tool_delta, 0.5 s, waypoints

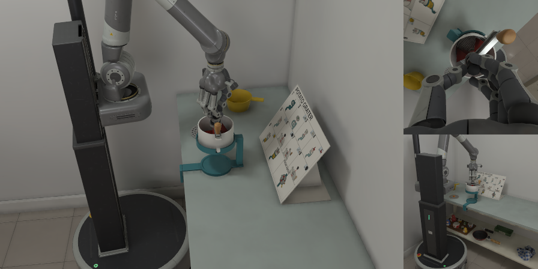R 24 934 1417, 0 100 0, -74 0 -67, 25, tips 0 -19 174, 30 6 173, 0 30 180, -30 7 174. Base. Camera 1212, -2 60 80, 100 3 0

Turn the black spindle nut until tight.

R502500500499500492485t500520491i500500500m500471491r500499500 B500500500
